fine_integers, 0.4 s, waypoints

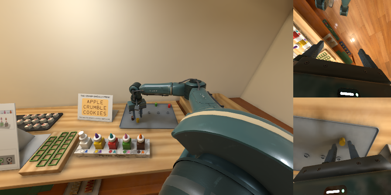R 471 -398 58, 0 0 -100, 47 88 0, 35. L 316 156 280, 0 0 -100, 0 100 0, 110. Base. Head -48 31. Camera 89 -67 515, 57 -63 -52, -74 -67 0
47083,-39757,5826,-7645,-30444,-29,3501,31638,15603,27978,-25,31413,-9,11000,0,0,0,-8365,5497

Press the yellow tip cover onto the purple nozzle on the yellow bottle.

47163,-39819,2506,-7652,-30456,-32,3501,31639,15592,27979,-24,31414,-7,11000,1,3,4,-8357,5499
